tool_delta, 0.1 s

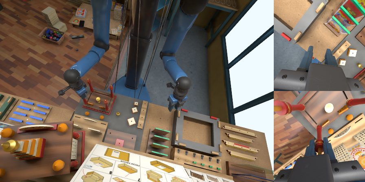R -249 842 377, 0 100 0, 73 0 -68, 23. L 331 788 295, 8 97 -24, -95 0 -30, 35. Base. Camera 1822, 11 89 45, 99 -13 0

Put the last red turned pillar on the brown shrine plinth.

R500500504500500500477 L500500500 B500500500
